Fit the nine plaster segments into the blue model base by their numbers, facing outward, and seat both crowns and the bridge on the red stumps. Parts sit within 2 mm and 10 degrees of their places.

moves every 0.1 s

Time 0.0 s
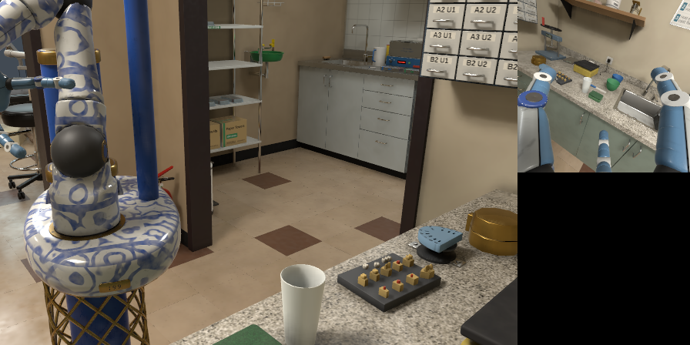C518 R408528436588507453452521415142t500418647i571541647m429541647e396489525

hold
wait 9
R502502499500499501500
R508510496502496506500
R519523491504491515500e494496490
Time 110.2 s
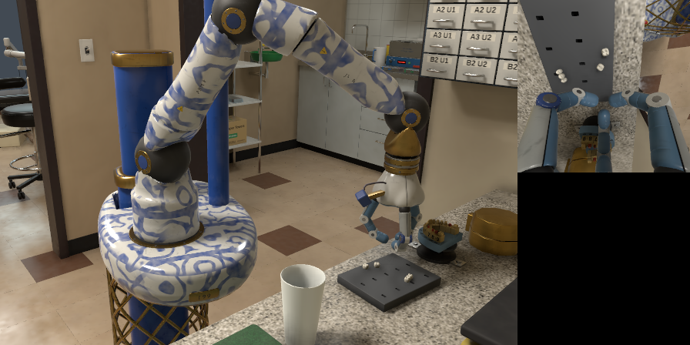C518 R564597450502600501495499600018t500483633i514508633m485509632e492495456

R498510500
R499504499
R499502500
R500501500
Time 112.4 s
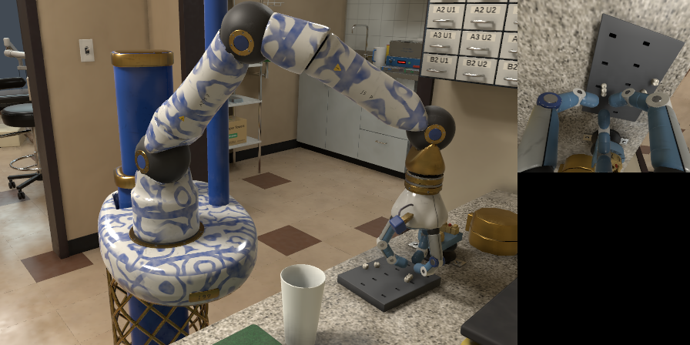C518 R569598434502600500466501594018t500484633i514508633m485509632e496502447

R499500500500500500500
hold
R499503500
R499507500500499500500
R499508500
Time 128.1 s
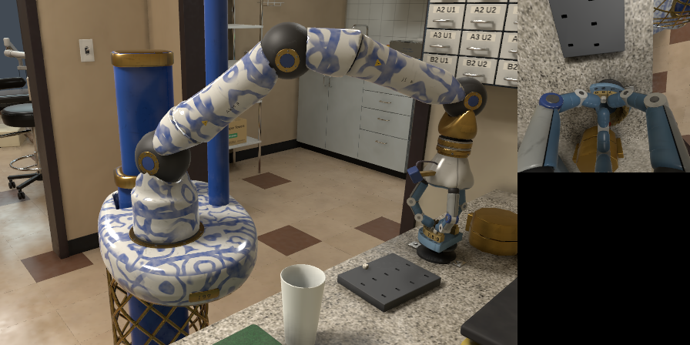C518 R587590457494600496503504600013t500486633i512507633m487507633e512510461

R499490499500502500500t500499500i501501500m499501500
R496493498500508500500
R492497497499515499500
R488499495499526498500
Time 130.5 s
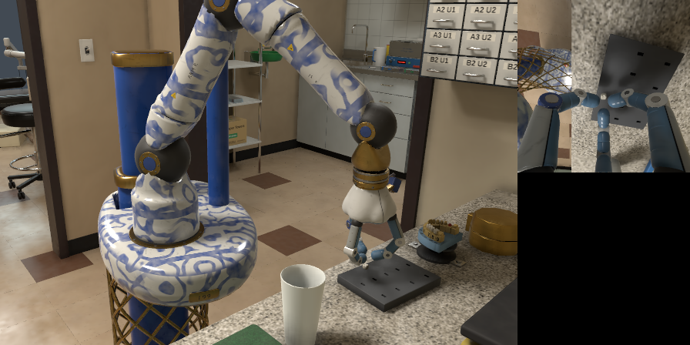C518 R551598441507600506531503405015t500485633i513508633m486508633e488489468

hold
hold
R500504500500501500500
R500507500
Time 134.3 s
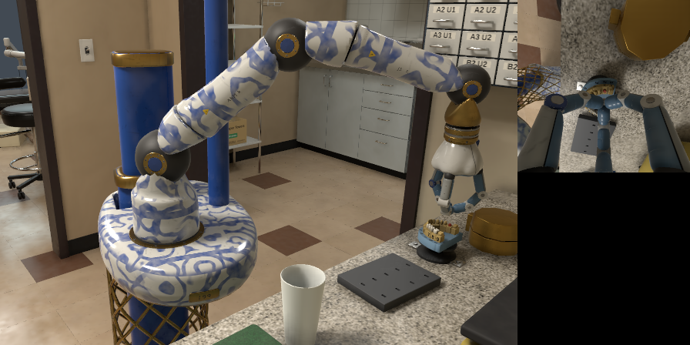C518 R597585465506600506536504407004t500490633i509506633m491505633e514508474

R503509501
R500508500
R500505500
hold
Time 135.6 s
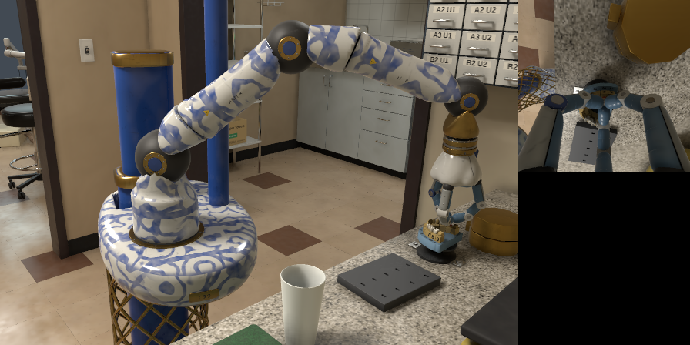C518 R597590465507600506535503406004t500490633i509506633m491505633e515509474

R500501500
hold
hold
Rt500502498m504498497
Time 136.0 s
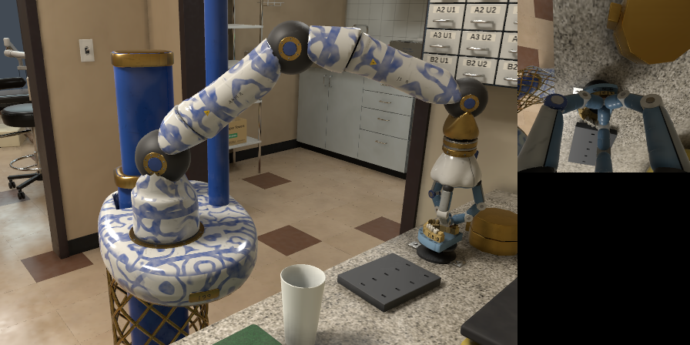C518 R597590465507600506535503406004t500490633i509506633m491505633e515509474

hold
hold
Rt500501499i499499499m502499498
Rt500500501i500501500m500500501
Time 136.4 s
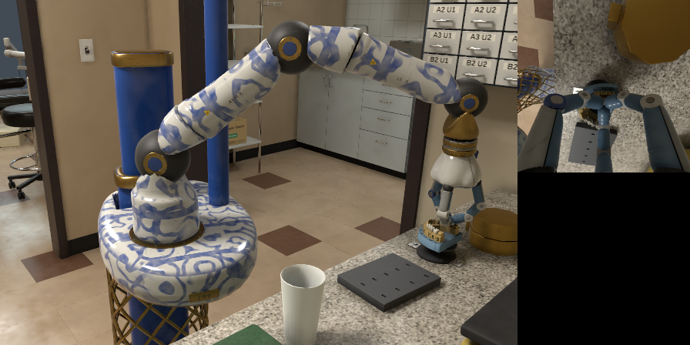C518 R597590465507600506535503406004t500490633i509505633m492505633e515509474

Rt500499500i501501500m499501500
Rt500498500i502501500m498501500
Rt500497500i503501500m497502500
Rt500496500i503502500m496502500
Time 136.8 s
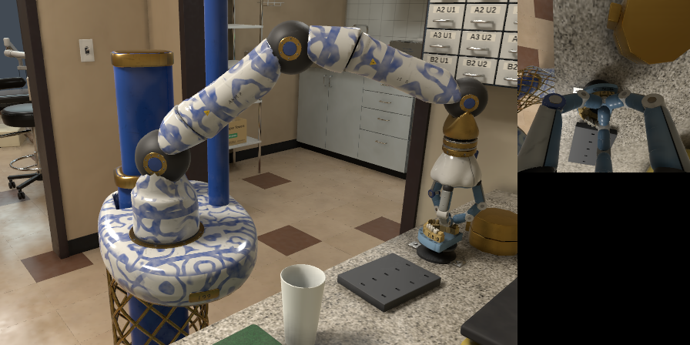C518 R597590465507600506535503406008t500488633i510506633m490506633e515509474

Ri502501500
hold
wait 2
Ri500500499
R500497500
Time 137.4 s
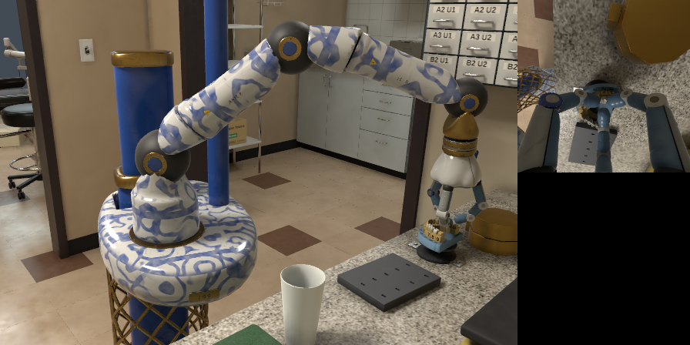C518 R597590465507600506535503406014t500485633i512507633m487508633e515509474

R500494500
R500491500
R500487500t500495499i505503500m496502499
R500483500t500491499i509505500m492504499
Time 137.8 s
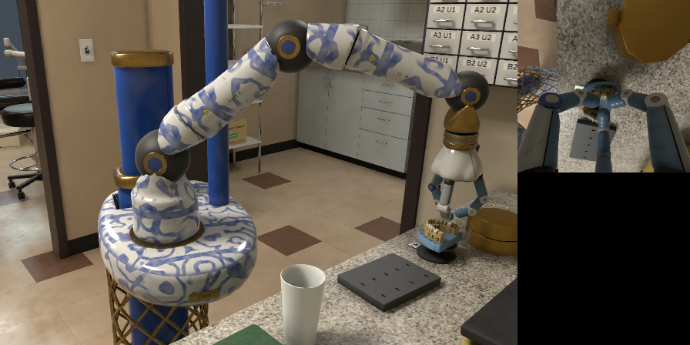C518 R597586465507600506535503406016t500484633i513508632m486508633e514508474

R499483500t500492500m493504500
R500486500
R500492500
R500496500
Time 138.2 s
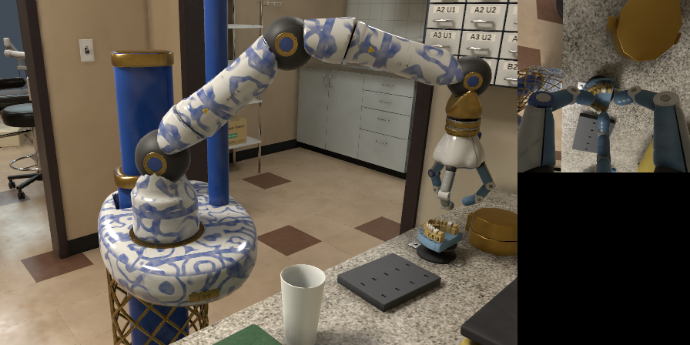C518 R597581465507600506535503406032t500476633i521512632m480512633e513507474

hold
hold
hold
R495500497500501500500
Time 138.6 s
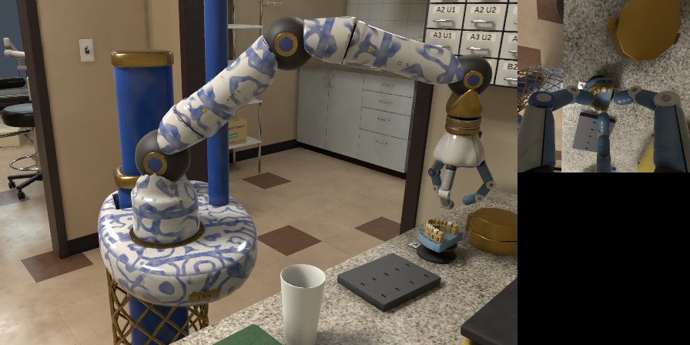C518 R597580465507600506535503406032t500476633i521512632m480512633e513507474

R490501494499502500500
R483500490498503500500
R479500487498504499500
R474501484498505499500
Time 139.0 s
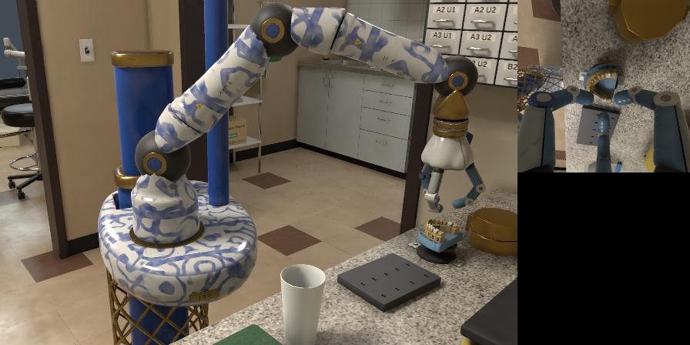C518 R589581460509600503530501405032t500476633i521512632m480512633e507502474

R471501482497505499500
R473500484497505499500
R476500486498505500500
R482500489499504500500
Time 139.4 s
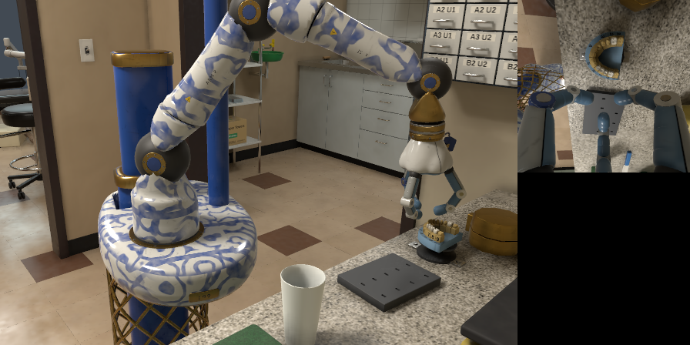C518 R578581453510599499522497403032t500476633i521512632m479512633e498494474

R488500492499502500500
R493500497
hold
R500500500
hold
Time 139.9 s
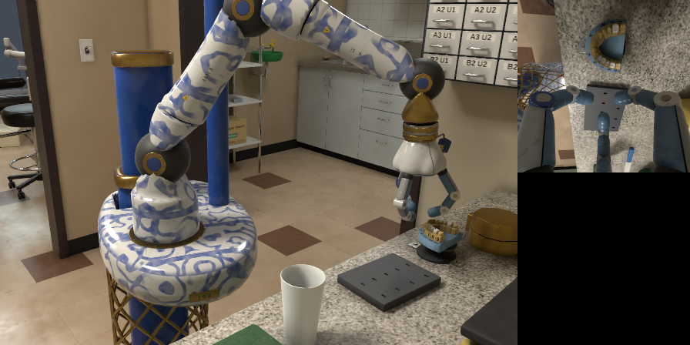C518 R576582452510599499521496402032t500476633i521512632m479512633e495493474

R500499500
R497493501499501497500
R494485502498501494500t500498500i502501500m498501500
R489476503498500491500t500492500i507504500m493504500
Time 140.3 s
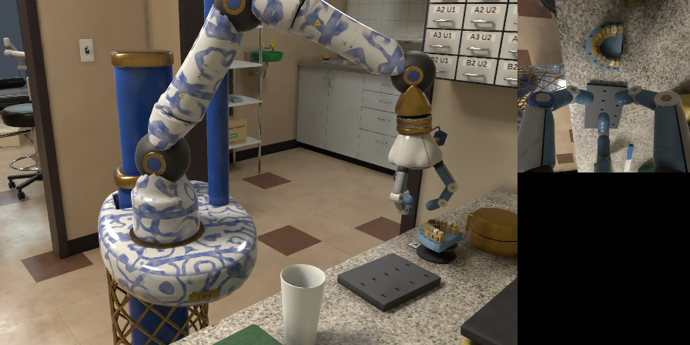C518 R574577453516599497520493402035t500475633i522513632m478512633e491490475

R486472503497499488500t500489505i511506507m488507507
R483470504496500485500t500486511i513507512m486508512
R481470505496500483500t500482512i515508512m484509512
R479474504496500482500t500481508i515509507m485509507
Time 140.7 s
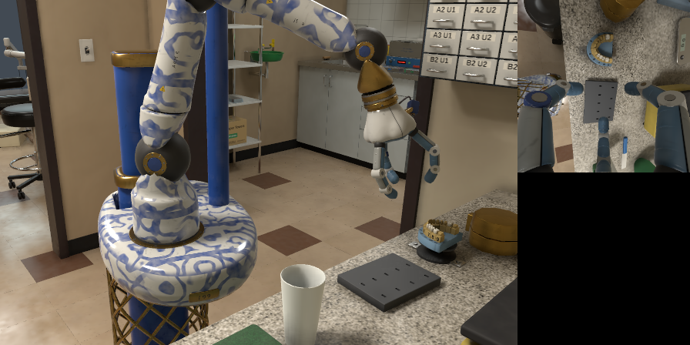C518 R567564454539591491518483403074t500455645i539522645m461523645e471482478

R480480504496500483500t500483503i515509503m485509503
R483487504496500485500t500484501i516509501m485509501
R485493504496500486500t500482500i516509500m484509500
R488497503497500490500t500482500i516509500m484509500
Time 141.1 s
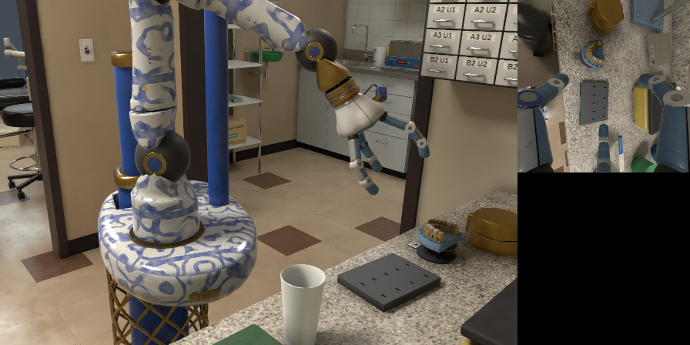C518 R560559456559579486513474404119t500432647i558534647m442534647e451480481

R492498502498500493500t500484500i515509499m485509499
R496499501t500491500
Rt500494500i505503500
Rt500496499
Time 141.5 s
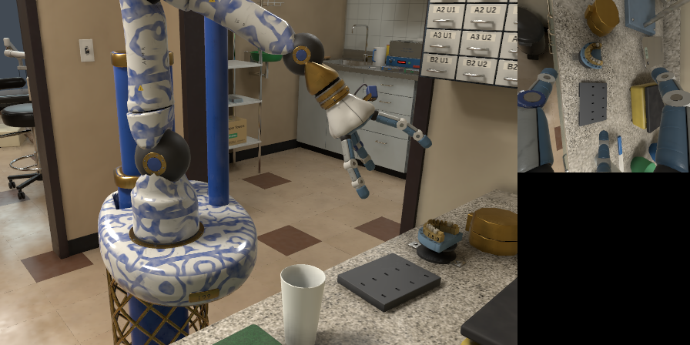C518 R558559456562577485512472405142t500419647i571541646m429541646e446480481

Rt500498500
hold
Rt500501500
hold
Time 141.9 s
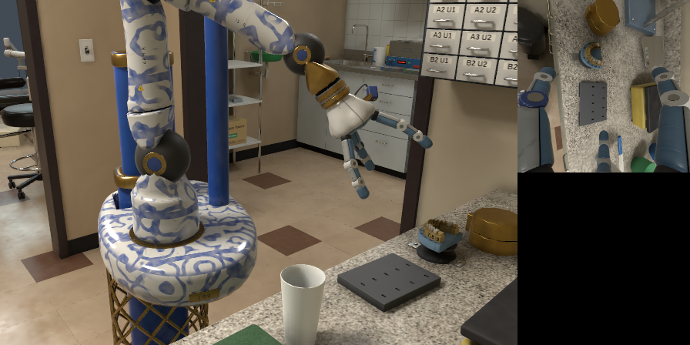C518 R559559456562577485512472405142t500418647i571541647m429541646e446480481

hold
hold
hold
hold
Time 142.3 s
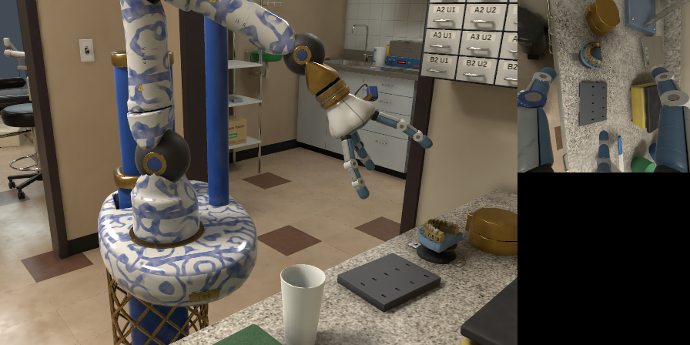C518 R559559456562577485512472405142t500418647i571541647m429541646e446480481

done
